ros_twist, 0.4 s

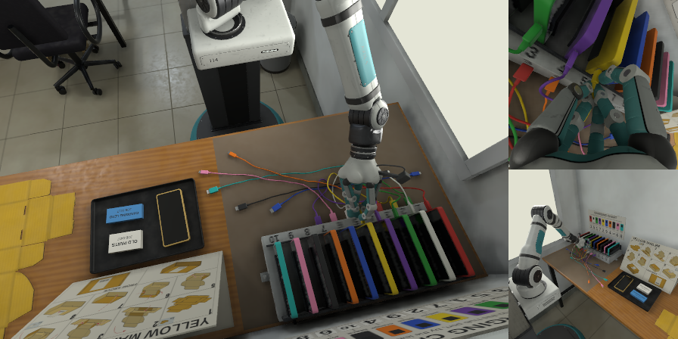R 710 244 918, 75 -17 -64, -28 -96 -7, 3, tips 0 -9 149, 27 -11 143, 6 -4 147, 7 10 148, -2 3 148. Base. Camera 822 -38 1599, -38 6 -92, 20 98 -2

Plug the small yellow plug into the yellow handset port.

twist: {linear: {x: 0.001, y: -0.001, z: 0.004}, angular: {x: 0.00, y: 0.00, z: 0.00}}
gripper: {position: 0.029}
thumb: {thumb_x: 0.000, thumb_y: 0.000, thumb_z: 0.000}
index: {index_x: 0.000, index_y: 0.000, index_z: 0.000}
middle: {middle_x: 0.000, middle_y: 0.000, middle_z: 0.000}
ring: {ring_x: 0.000, ring_y: 0.000, ring_z: 0.000}
little: {little_x: 0.000, little_y: 0.000, little_z: 0.000}
cmd_vel: {linear: {x: 0.000, y: 0.000}, angular: {z: 0.000}}
